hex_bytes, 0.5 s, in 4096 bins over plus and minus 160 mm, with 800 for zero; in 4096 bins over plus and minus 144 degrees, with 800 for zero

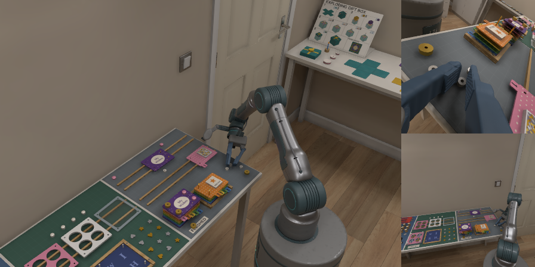R 185 1327 1507, -18 44 -88, -98 -12 14, 13. Base. Camera 2148, 2 61 79, 100 -4 0

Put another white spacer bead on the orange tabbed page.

98D8A48077F4800808E48800800800
